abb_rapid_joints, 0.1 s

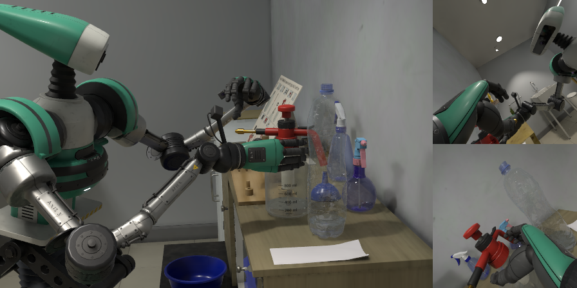R joints 55 18 -52 107 7 -39 119, 576 141 1037, 24 96 -14, 97 -23 7, 83, tips 15 -2 124, 21 96 126, 4 96 125, -12 96 122, -28 97 106. L joints 35 48 9 98 145 -86 -54, 427 242 1118, -1 -87 -50, 1 50 -87, 45, tips 15 -17 124, 24 -76 126, 6 -77 125, -10 -41 66, -21 -39 59. Torso joints 194. Base. Camera 806 -1167 1331, -29 94 -21, 96 28 -5
T_ROB_R: MoveAbsJ [55.0,17.5,-52.1,106.5,6.9,-38.8,119.3], vmax, fine, tool0;
T_ROB_R: g_MoveTo 83.2;
T_ROB_R: Set_thumb [14.9,-2.1,124.3];
T_ROB_R: Set_index [21.3,96.2,125.8];
T_ROB_R: Set_middle [3.8,96.2,125.5];
T_ROB_R: Set_ring [-12.3,95.8,121.8];
T_ROB_R: Set_little [-27.5,96.9,105.9];
T_ROB_L: MoveAbsJ [35.0,48.1,9.1,98.3,145.0,-86.0,-54.1], vmax, fine, tool0;
T_ROB_L: g_MoveTo 45.0;
T_ROB_L: Set_thumb [15.1,-16.7,124.3];
T_ROB_L: Set_index [24.0,-76.4,125.5];
T_ROB_L: Set_middle [6.4,-77.0,124.9];
T_ROB_L: Set_ring [-10.0,-40.6,66.0];
T_ROB_L: Set_little [-21.0,-38.9,59.4];
Set_torso [193.8];
Set_base [0.0,0.0,0.0];

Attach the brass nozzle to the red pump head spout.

T_ROB_R: MoveAbsJ [55.3,20.6,-52.3,108.9,8.0,-38.7,120.3], vmax, fine, tool0;
T_ROB_R: g_MoveTo 83.7;
T_ROB_R: Set_thumb [14.8,-2.0,124.3];
T_ROB_R: Set_index [21.4,96.2,125.8];
T_ROB_R: Set_middle [3.8,96.4,125.5];
T_ROB_R: Set_ring [-12.3,96.1,121.8];
T_ROB_R: Set_little [-27.8,96.4,106.0];
T_ROB_L: MoveAbsJ [35.2,48.1,9.1,98.4,145.0,-85.9,-53.9], vmax, fine, tool0;
T_ROB_L: g_MoveTo 44.8;
T_ROB_L: Set_thumb [14.4,-17.1,124.3];
T_ROB_L: Set_index [24.0,-76.5,125.5];
T_ROB_L: Set_middle [6.5,-76.3,124.9];
T_ROB_L: Set_little [-21.5,-39.0,59.0];
Set_torso [192.8];
